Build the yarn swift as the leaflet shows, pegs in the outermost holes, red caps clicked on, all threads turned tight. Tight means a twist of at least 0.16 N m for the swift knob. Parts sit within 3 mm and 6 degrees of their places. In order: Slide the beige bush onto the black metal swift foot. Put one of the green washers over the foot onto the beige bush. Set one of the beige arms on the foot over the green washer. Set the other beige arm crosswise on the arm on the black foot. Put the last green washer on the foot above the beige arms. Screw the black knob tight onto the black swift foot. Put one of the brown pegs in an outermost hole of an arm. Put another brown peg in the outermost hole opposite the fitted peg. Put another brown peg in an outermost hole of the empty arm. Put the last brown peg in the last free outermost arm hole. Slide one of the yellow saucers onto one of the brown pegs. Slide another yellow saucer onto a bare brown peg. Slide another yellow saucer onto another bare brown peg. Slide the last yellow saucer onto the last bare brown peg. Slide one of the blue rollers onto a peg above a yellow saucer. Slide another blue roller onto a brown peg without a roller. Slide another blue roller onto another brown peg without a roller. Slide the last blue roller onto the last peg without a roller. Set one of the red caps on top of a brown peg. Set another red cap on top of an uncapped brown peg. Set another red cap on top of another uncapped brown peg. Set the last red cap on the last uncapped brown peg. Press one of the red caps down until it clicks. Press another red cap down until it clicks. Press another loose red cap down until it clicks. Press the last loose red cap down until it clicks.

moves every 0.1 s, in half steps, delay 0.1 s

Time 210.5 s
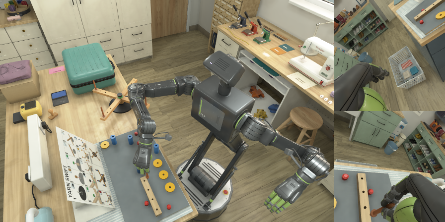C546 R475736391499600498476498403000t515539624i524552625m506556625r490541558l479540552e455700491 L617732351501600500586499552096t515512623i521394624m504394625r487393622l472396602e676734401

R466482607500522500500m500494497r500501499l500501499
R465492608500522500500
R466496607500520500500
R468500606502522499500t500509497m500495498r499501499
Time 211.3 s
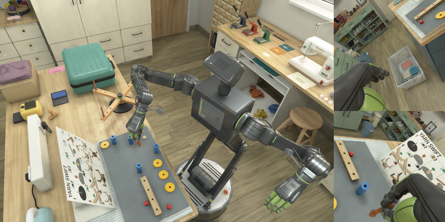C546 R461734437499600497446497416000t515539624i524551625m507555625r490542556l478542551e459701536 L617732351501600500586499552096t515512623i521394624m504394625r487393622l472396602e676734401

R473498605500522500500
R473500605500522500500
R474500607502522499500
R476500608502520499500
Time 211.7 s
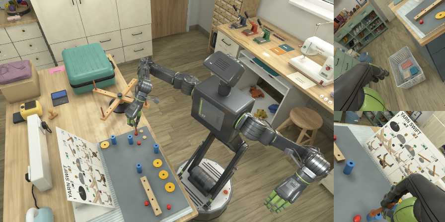C546 R454734460498600497433496426000t515539624i524551625m507555625r490542556l478542551e471705558 L617732351501600500586499552096t515512623i521394624m504394625r487393622l472396602e676733401

R478500607501520502500
R477500605501522502500
R479500604500522500500
R480500606500522500500e589520554
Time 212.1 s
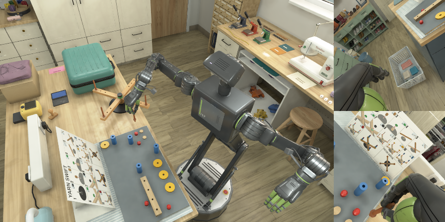C546 R450734481497600497423496436000t515539624i524551625m507555625r490542556l478542551e485707571 L617732351501600500586499552096t515512623i521394624m504394625r487393622l472396602e676733401

R481500607500520500500e589524547
R480500606501520502500e582524535
R482500605503522501500t501508498m499494497r500501500
R483500606502522499500
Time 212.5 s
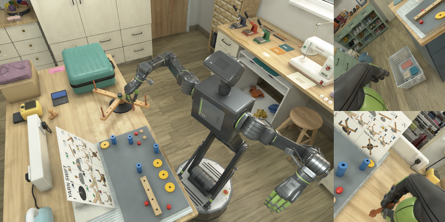C546 R445734508496600497413495451000t515539624i524551625m506555625r490542556l478542551e509713583 L617732351501600500586499552096t515512623i521394624m504394625r487393622l472396602e676733401

R484500605500522500500
R484500605501522502500e566514512
R484500605501520502500e553518506
R485500607500520500500e550514505
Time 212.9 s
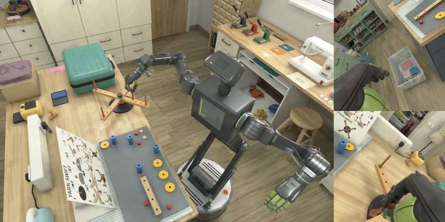C546 R443734528495600498407494465000t516539624i524551625m506555625r490543556l478542551e520715586 L617732351501600500586499552096t515512623i521394624m504394625r487393622l472396602e676733401

R487500606500522500500e544510504
R487498606501522502500e536506502
R489498605503522501500e528508500
R489500605503522501500
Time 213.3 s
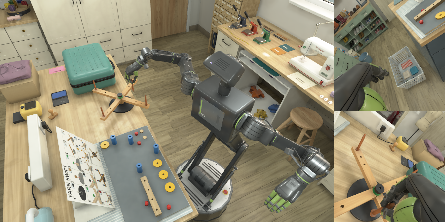C546 R440735552494600498402494480000t516539624i524551625m506555625r490543556l478542551e530717586 L617732351501600500586499552096t515512623i521394624m504394625r487393622l472396602e676734401

R488502603501522502500
R489502605501522502500
R490502600501520502500
R491504590500518500500
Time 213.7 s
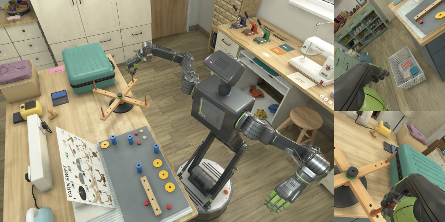C546 R437735576493600499400493496000t516539624i524551625m506555625r490543556l478542551e533718586 L617732351501600500586499552096t515512623i521394624m504394625r487393622l472396602e676733401

R493512565502514499500
R496516540503508501500
R497512518501504502500
hold
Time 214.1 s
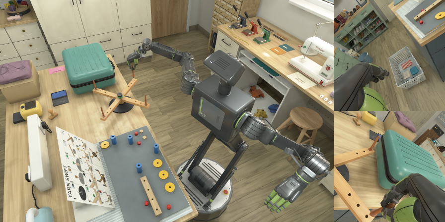C546 R436738592493600500400493507000t516539624i524551625m506555625r490543556l478542551e534718586 L617732351501600500586499552096t515512623i521394624m504394625r487393622l472396602e676733401

hold
hold
Rt499508497i499497499
hold
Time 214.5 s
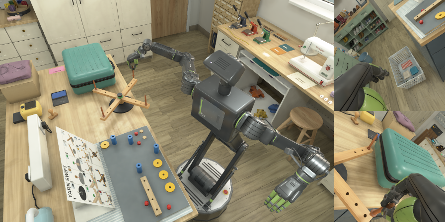C546 R436739592493600500401493507000t516539624i524551625m506555625r490543556l478542551e534718586 L617732351501600500586499552096t515512623i521394624m504394625r487393622l472396602e676733401

R499498494
R498498492
hold
hold
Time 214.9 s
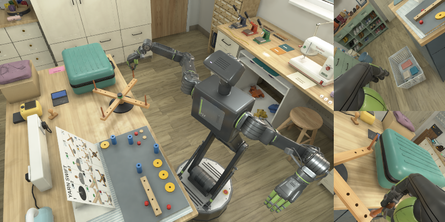C546 R436738592493600500401493507000t515539624i524551625m506555625r490543556l478542551e534718586 L617732351501600500586499552096t515512623i521394624m504394625r487393622l472396602e676733401

hold
R499506494501500497500e497508499
R499512491500500496500
R499512491500500496500
R498508492
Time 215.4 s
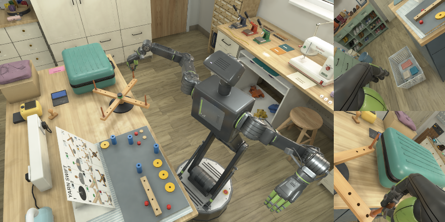C546 R436740591494600500400494507000t515539624i524551625m506555625r490543556l478542551e533719586 L617732351501600500586499552096t515512623i521394624m504394625r487393622l472396602e676733401

R499504494499500498500
hold
hold
hold
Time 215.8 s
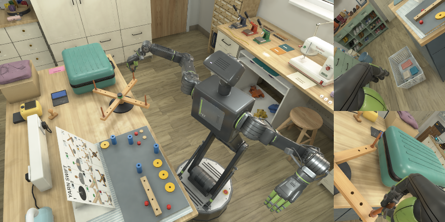C546 R436741590496600500400496507000t515539624i524551625m506555625r490543556l478542551e533718586 L617732351501600500586499552096t515512623i521394624m504394625r487393622l472396602e676733401

hold
R499502498
R497506499
R497510502
R495512503
R497510502
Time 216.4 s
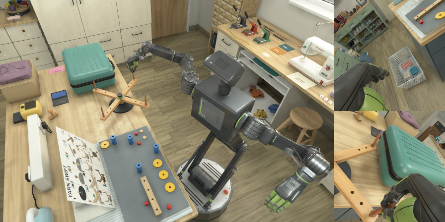C546 R435743590496600500400496507000t515539624i524551625m506555625r490543556l478542551e533719586 L617732351501600500586499552096t515512623i521394624m504394625r487393622l472396602e676733401

R497508499
R499504498
hold
hold
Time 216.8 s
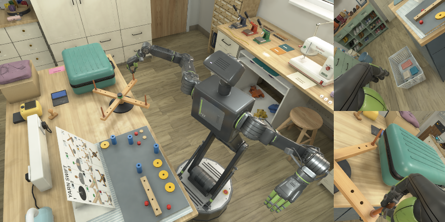C546 R435745591496600500400496507000t515539624i524551625m506555625r490543556l478542551e533720586 L617732351501600500586499552096t515512623i521394624m504394625r487393622l472396602e676733401

R501502497
R501506495502500499500
R501508495
R501506497
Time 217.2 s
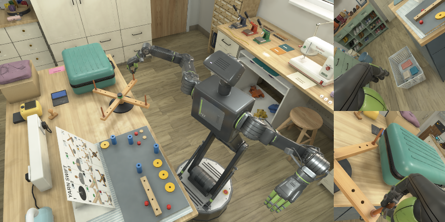C546 R435746590496600500400496507000t515539624i524551625m506555625r490543556l478542551e534720586 L617732351501600500586499552096t515512623i521394624m504394625r487393622l472396602e676733401

R499504498
hold
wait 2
Rt500504499i499498500m500497499
Rt500499500i500499500m500499500
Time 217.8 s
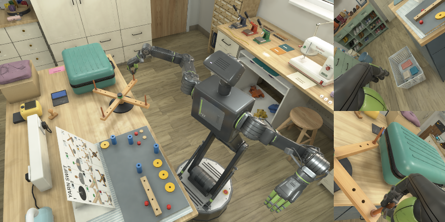C546 R435747590496600500400496507000t515539624i524551625m506555625r490543556l478542551e534720586 L617732351501600500586499552096t515512623i521394624m504394625r487393622l472396602e676733401

R499500498t500498500i500502500m500502500
R499498498t500496500i500505500m500504500
R500484496t500490500i500515500m500511500r500499502l500499501
R497470488500498500500t500478500i500525499m500524499r500498504l501497503
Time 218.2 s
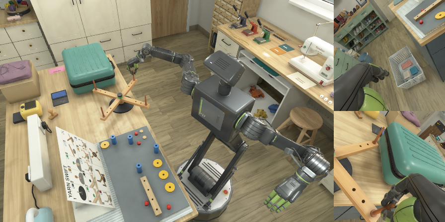C546 R435747591496600500400496507007t515535624i524555625m506559625r490543556l478542551e534720586 L617732351501600500586499552096t515512623i521394624m504394625r487393622l472396602e676733401

R490466464500492500500t500474500i500528500m500526500r500499503l501498505
R484466439500486500500t500481500i500520500r500499506l500499503
R479478415500480500500m501507500l500500502
R477494400499476498500r500499505l500501503e471500499
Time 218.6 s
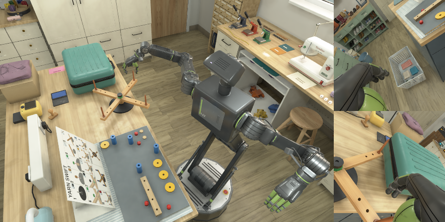C546 R433739578496600500400496498062t515509624i524585625m506586625r490541563l478539556e530717586 L617732351501600500586499552096t515512623i521394624m504394625r487393622l472396602e676733401

R475500393499476498500r500500502e463504497
R475500393500476500500r500500502l501500502
R475500393502474499500
R475498393499474498500l500500501
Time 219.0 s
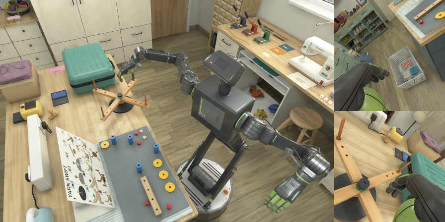C546 R428740558497600500402497481063t515508624i524586625m507586625r490540566l479540558e523717586 L617732351501600500586499552096t515512623i521394624m504394625r487393622l472396602e676733401

R475498393499476498500l500500501
R475500396500476500500e440494485
R474500394500476500500
R474500394499476498500
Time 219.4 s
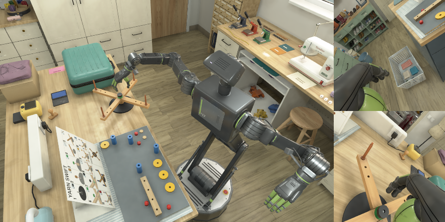C546 R423739535497600499407497463063t515508624i524586625m507586625r490540566l478539559e510714583 L617732351501600500586499552096t515512623i521394624m504394625r487393622l472396602e676733401

R476500395499474498500
R476500395500474500500
R475500393500476500500
R475502393500476500500
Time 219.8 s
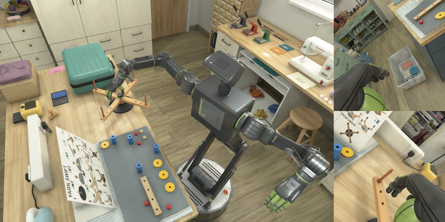C546 R418740509499600499417499444063t515508624i524586625m507586625r490540566l478539559e491709575 L617732351501600500586499552096t515512623i521394624m504394625r487393622l472396602e676733401

R476510395500476500500
R476518398500476500500
R477530400500476500500
R479540403500478500500
